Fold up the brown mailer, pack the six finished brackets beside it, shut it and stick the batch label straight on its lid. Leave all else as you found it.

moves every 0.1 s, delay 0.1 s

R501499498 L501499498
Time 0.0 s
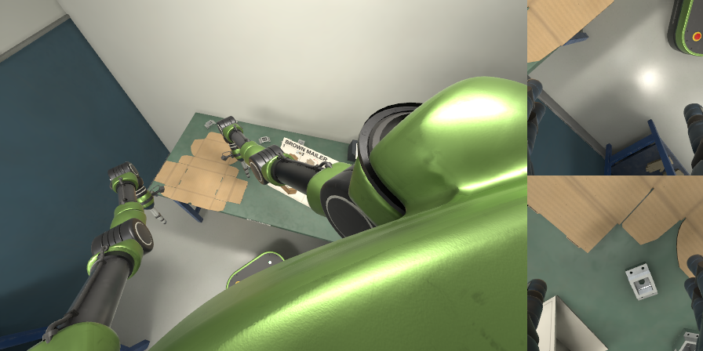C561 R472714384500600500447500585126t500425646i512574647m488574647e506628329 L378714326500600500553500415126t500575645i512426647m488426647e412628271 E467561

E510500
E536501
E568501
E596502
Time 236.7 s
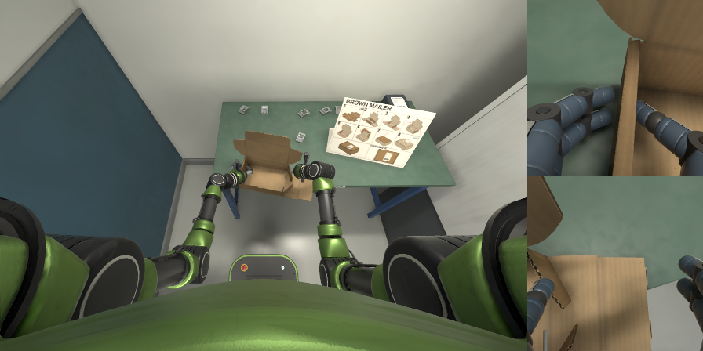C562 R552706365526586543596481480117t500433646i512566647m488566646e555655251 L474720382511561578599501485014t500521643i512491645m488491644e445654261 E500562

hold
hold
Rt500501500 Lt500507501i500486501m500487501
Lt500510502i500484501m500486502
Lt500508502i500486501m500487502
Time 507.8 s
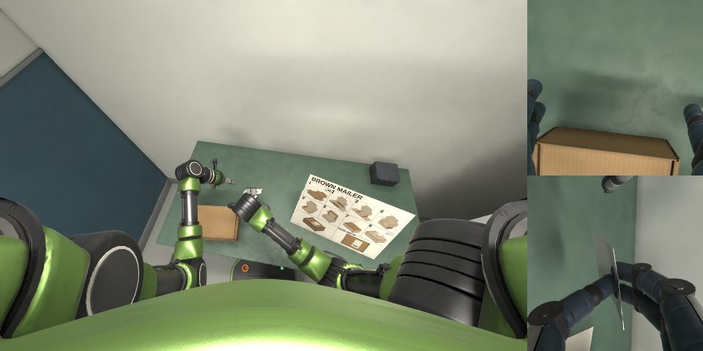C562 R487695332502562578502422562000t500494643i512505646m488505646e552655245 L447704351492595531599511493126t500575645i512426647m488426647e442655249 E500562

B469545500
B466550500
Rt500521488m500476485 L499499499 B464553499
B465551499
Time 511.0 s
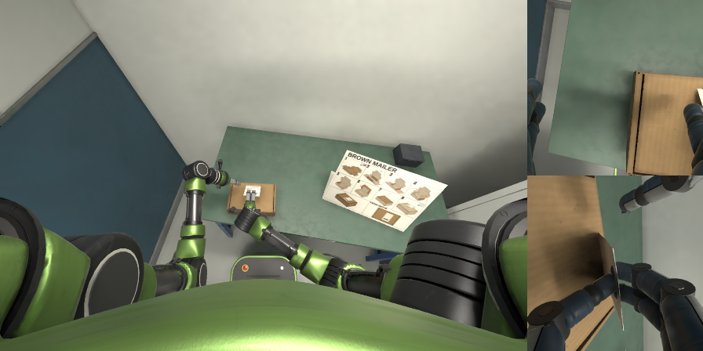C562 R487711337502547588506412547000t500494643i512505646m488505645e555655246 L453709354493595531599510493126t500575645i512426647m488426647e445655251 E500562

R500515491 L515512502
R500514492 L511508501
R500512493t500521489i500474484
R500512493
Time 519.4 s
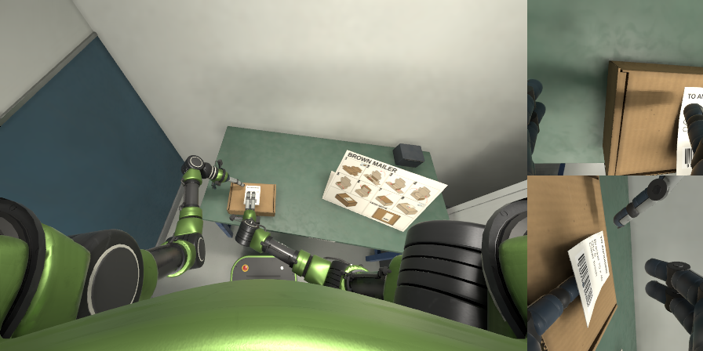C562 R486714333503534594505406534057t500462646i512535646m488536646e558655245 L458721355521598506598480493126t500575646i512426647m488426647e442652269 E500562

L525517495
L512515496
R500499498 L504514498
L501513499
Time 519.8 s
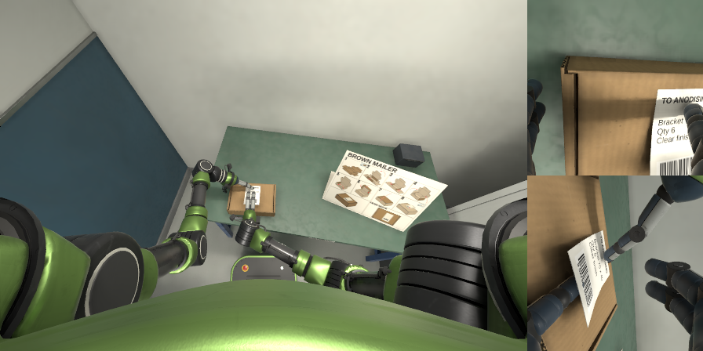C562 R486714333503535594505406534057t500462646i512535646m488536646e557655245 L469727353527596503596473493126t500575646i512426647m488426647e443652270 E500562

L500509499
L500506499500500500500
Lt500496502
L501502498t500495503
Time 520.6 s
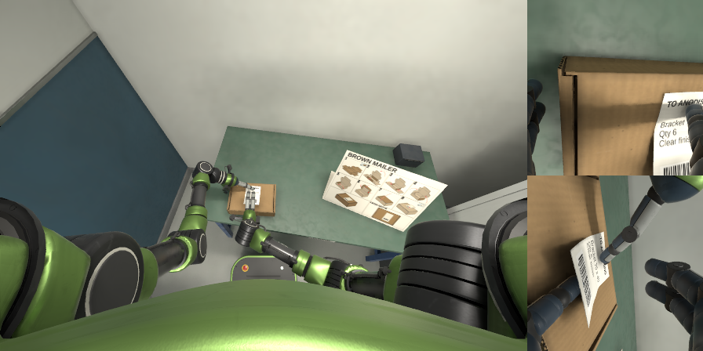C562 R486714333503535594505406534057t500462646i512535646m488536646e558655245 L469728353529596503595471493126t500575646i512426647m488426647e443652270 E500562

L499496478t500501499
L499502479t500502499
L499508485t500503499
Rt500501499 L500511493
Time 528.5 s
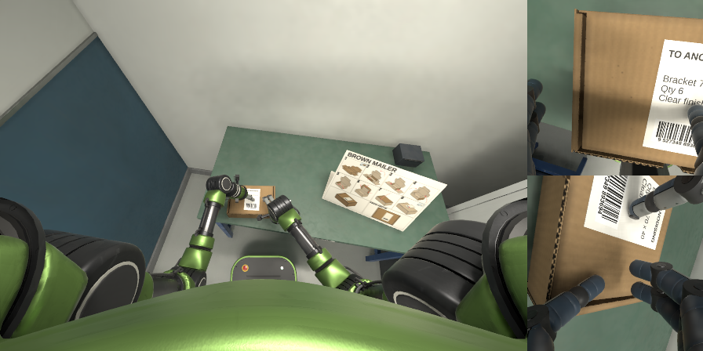C562 R507722330475574563473433569024t500481644i512522647m488522646e562654236 L469721337486598515599514497126t500579644i512426647m488426647e444655244 E500562

L499506487t500495503
Rt500484504 L499506490t500494503
Rt500483504 Lt500493504
Lt500492504
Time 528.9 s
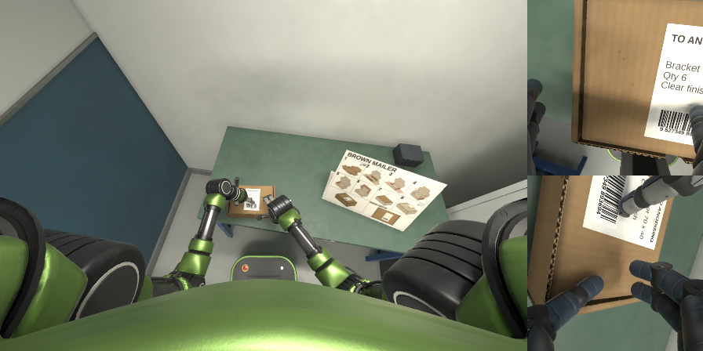C562 R507721330475574563473432569025t500481645i512522647m488522646e562654236 L468722334486598515599515498126t500579644i512426647m488426647e444655242 E500562

Rt500482503 Lt500491504
L499506496t500491503
Rt500481503 Lt500490503
L498506494t500490503
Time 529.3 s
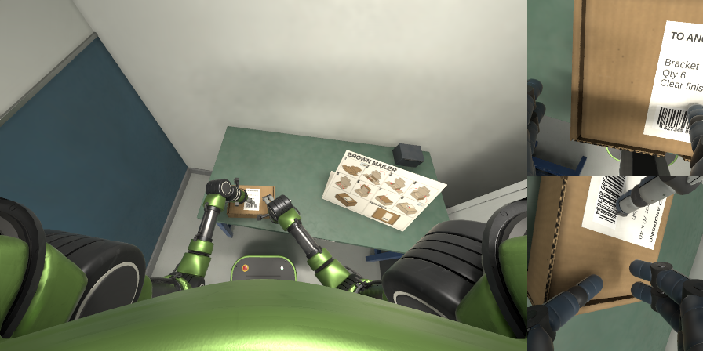C562 R506721330475574563473432568025t500480645i512522647m488522646e562654236 L469721334486598515599514498126t500578644i512426647m488426647e443655241 E500562

Rt500480503 L497506489
L496506484t500490504
Rt500480503 L495506481t500490504
Rt500480503 L493507483
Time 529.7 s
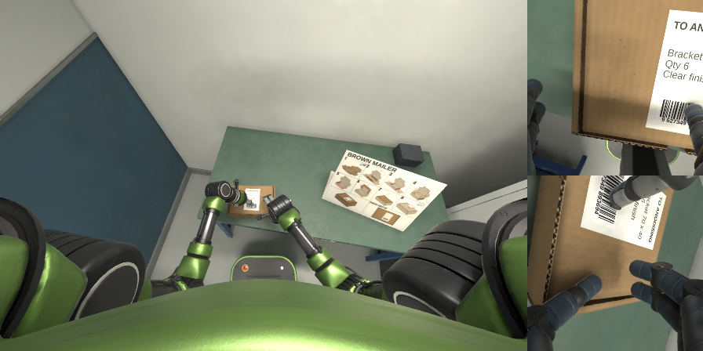C562 R506721330475574563473432568026t500479645i512522647m488522646e562654236 L468721331486598515599514498126t500575645i512426647m488426647e443654239 E500562

Rt500479504 L489507488
L486507493
L484506498
R502507500499500499500t500478503 L486506505
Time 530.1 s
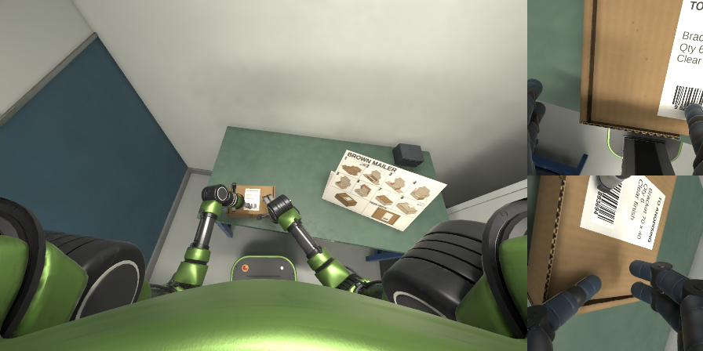C562 R506721331475573563473432568027t500478645i512522647m488522646e562654237 L465722328487598515599514497126t500576645i512426647m488426647e443654236 E500562

L490505515
Rt500478503 L494505523
L497505529
Rt500478503 L499505530t500489504
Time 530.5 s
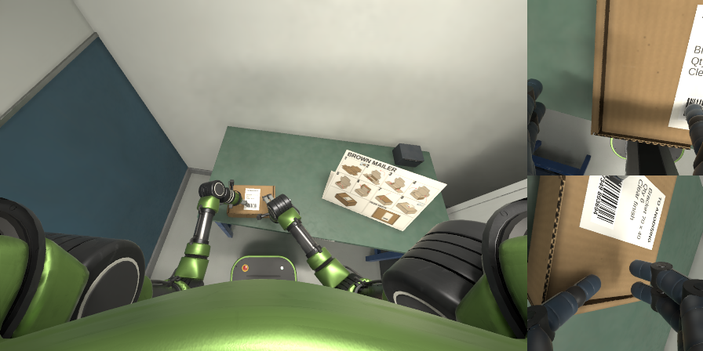C562 R507721331475574563473432568027t500478645i512522647m488522646e562654237 L463722332487598515599514496126t500576645i512426647m488426647e444654239 E500562

L500505531
Rt500477503 L499505531t500490504
L499505531
L499505530
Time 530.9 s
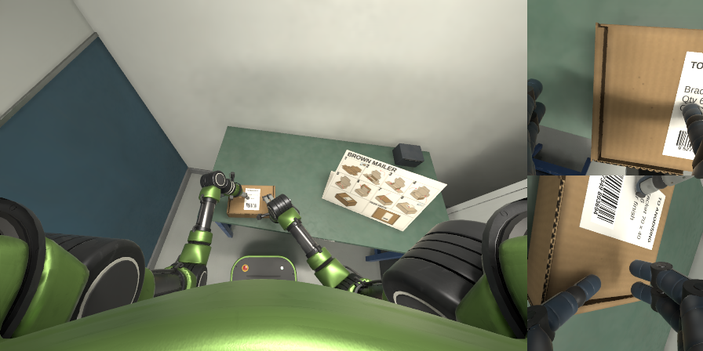C562 R507721331475574563473432568027t500478645i512522647m488522646e562654237 L463721343487598514599514495126t500574646i512426647m488426647e445655251 E500562

L500505529t500492503
L504506524t500493503
Rt500476503 L509506516
L515506508
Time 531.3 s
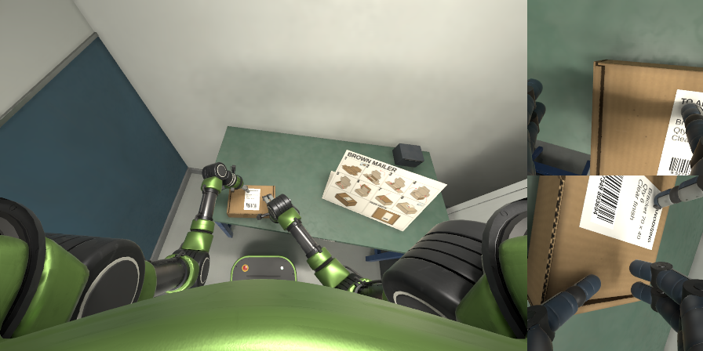C562 R507721331475574563473432568027t500478645i512522647m488522646e562654237 L464721350487598514599514495126t500572647i512426647m488426647e446654258 E500562

L518507503t500496502
L519508500t500499501
L520509498t500504499
L517510493t500507497
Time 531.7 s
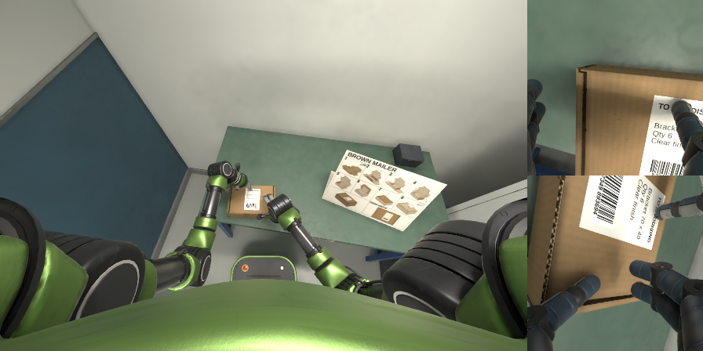C562 R507721331475574563472432568028t500478645i512522647m488522646e562654237 L471720352487598515599514496121t500564650i512426647m488426647e447654260 E500562

Rt500476503 L511510484t500510496
L504510475t500511496
L501509470t500509496
Rt500475503 L500508469
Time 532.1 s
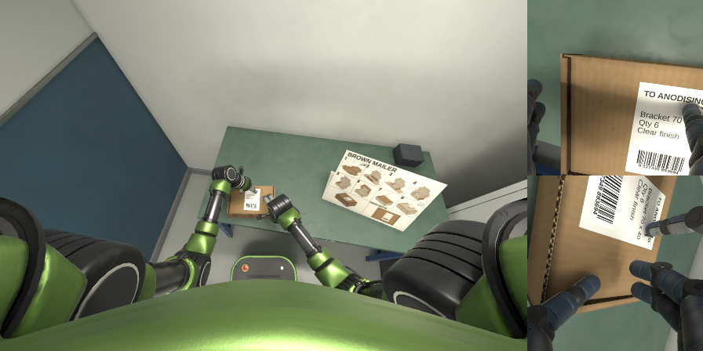C562 R507721331475574563473433569027t500478645i512522647m488522646e562654237 L473721346486598515599514497126t500576646i512426647m488426647e446654256 E500562

L499507469t500501499
L499506469t500498501
L499506470t500496502
L499506470t500494503
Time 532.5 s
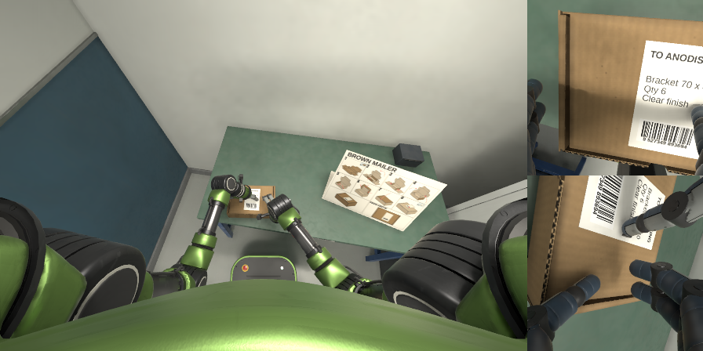C562 R507721331475574563473433569028t500477645i512522647m488522646e562654237 L473722337485598515599515497126t500581643i512426647m488426647e444655247 E500562

L499506470t500493503
L498506474t500492503
Lt500492503
Lt500491504
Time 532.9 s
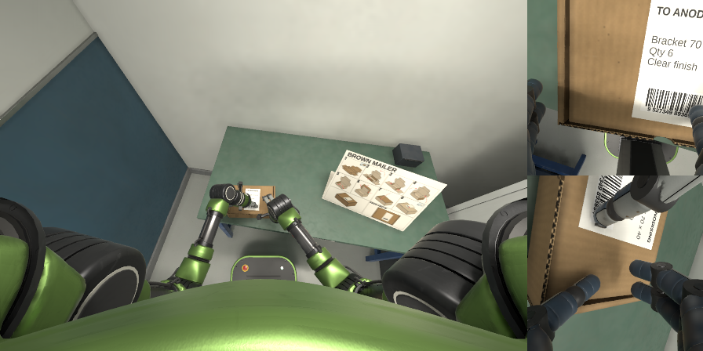C562 R507721331475574563473433569028t500477646i512522647m488522646e562654237 L472722328486598515599515497126t500579643i512426647m488426647e442654238 E500562

Rt500475502 L499506496
Lt500491504
Lt500491504
Lt500490504
Lt500490504
Lt500489504
R502505498 L498503498
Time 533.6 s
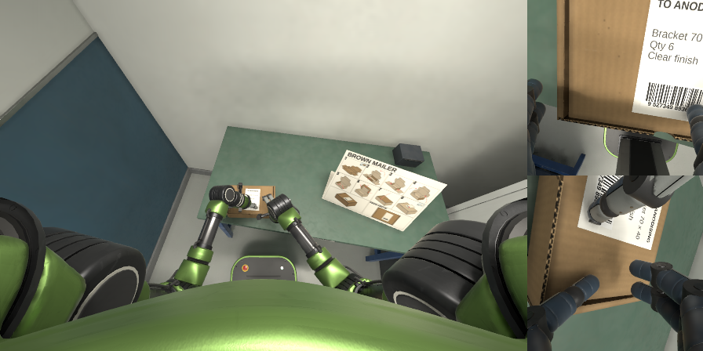C562 R506720331475574563473432569029t500476645i512522647m488522646e562654237 L473722327486598515599514498126t500577644i512426647m488426647e442654237 E500562

R502496498t500476503 L498495498
R505484498t500468501i500508500m500507500 L495485498t500489505
R511469497t500468500m500508500 L488475499
R517457496t500476498 L480468500t500501500
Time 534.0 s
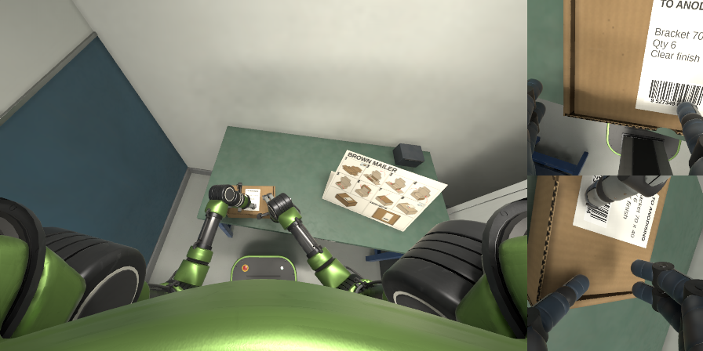C562 R507717330475574562472433569048t500460648i512525647m488525646e562654236 L471719326484598514599516497125t500568648i512426647m488426647e442654235 E500562

R523447497t500487497i500512500m500512500 L471464499t500507497
R527444498t500500499i500519500m500519500 L464463499t500508497
R532444502t500498500i500525500m500525500 L459464499
R536446505t500492501i500528500m500528500 L455466500t500503499
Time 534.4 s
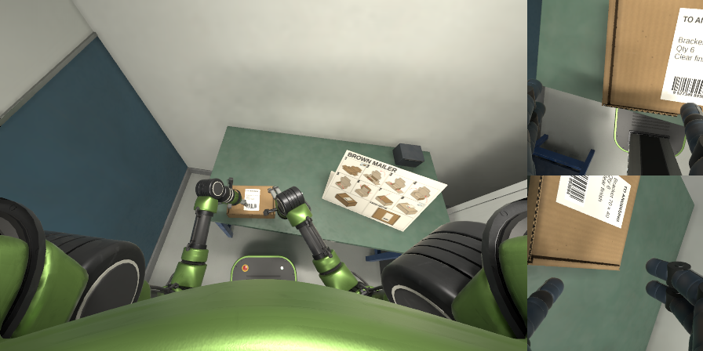C562 R515700330475574562472433569081t500443645i512541647m488540647e563653231 L461707327484598515598517496126t500573646i512426647m488426647e443654234 E500562

R539447507t500483500i500526500m500528500 L452469500
R534455507t500487501i500521499m500517500 L450470500
R523470505t500490499m500511499 L449472500
L454475499
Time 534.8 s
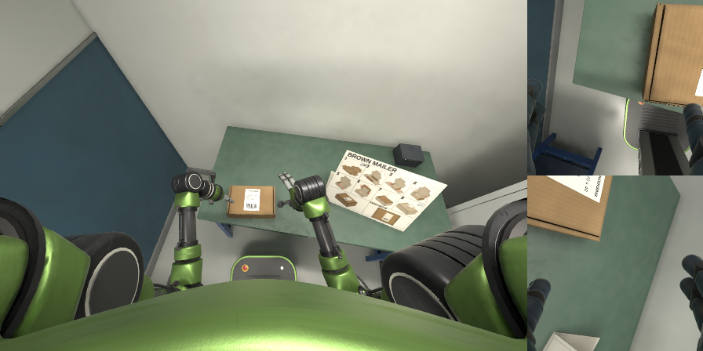C562 R527683332475574562472433569126t500428646i512572647m488570647e561653229 L445696327484598515599517496126t500575646i512426647m488426647e446654234 E500562

L470484499
Rt500499500m500501500
L496498499
hold
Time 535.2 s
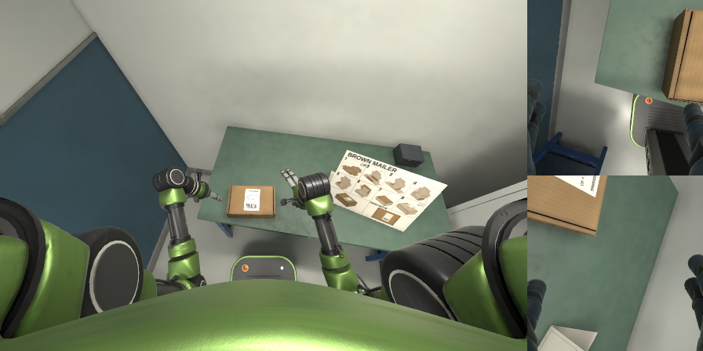C562 R529681332475574562472433569126t500425645i512574646m488574646e560653230 L435691327484598514598517496126t500575646i512426647m488426647e447654238 E500562

hold
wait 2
R500500498
R499500497 L500500500
hold
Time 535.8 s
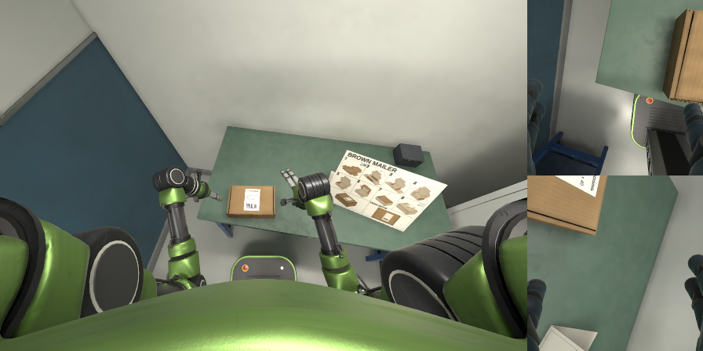C562 R529681332475574562472433569126t500425645i512574646m488574647e560653230 L435691327483598514598518496126t500575646i512426647m488426647e447654238 E500562

hold
hold
L500500499
hold
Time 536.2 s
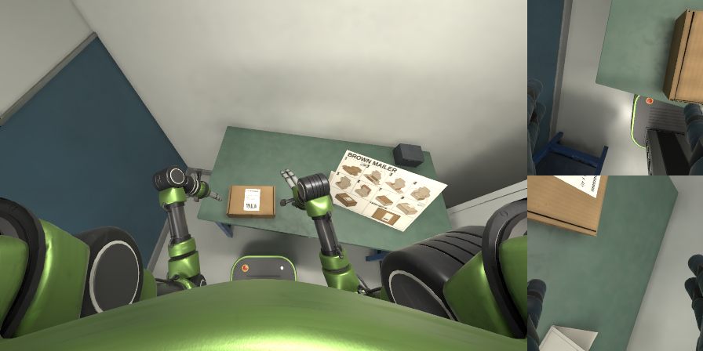C562 R528681332475574562472433569126t500425645i512574646m488574647e560653230 L435691327483598514598518496126t500575646i512426647m488426647e447654239 E500562

hold
hold
hold
hold
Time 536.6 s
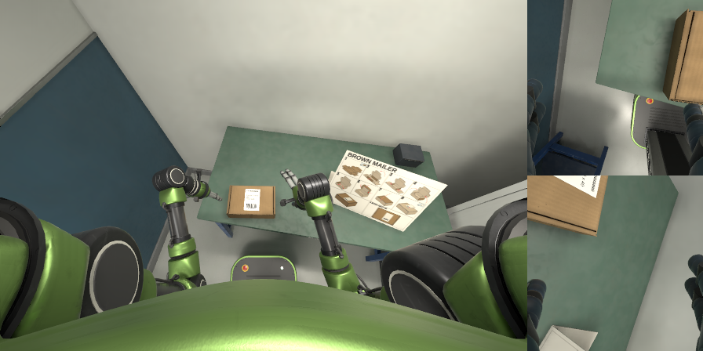C562 R528681332475574562472433569126t500425645i512574646m488574647e560653230 L435691327483598514598518496126t500575646i512426647m488426647e447654239 E500562

done
